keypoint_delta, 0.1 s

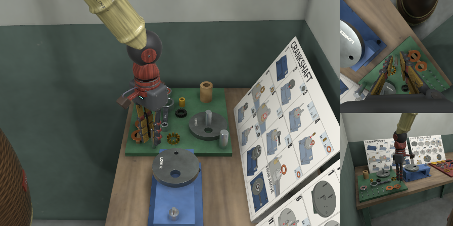R -77 680 714, -1 100 -1, -74 0 67, 23. Camera 743, -3 64 77, 100 4 0

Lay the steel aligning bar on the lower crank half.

R500503500500499500500499500
